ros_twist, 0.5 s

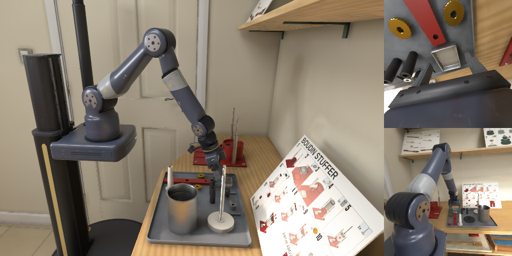R 577 -136 37, 34 -2 -94, 6 100 0, 82. Base. Camera 507 -1006 546, -5 94 -33, 100 6 2

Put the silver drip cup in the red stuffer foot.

twist: {linear: {x: 0.009, y: -0.001, z: -0.021}, angular: {x: 0.00, y: -0.01, z: 0.00}}
gripper: {position: 0.082}
cmd_vel: {linear: {x: 0.000, y: 0.000}, angular: {z: 0.000}}
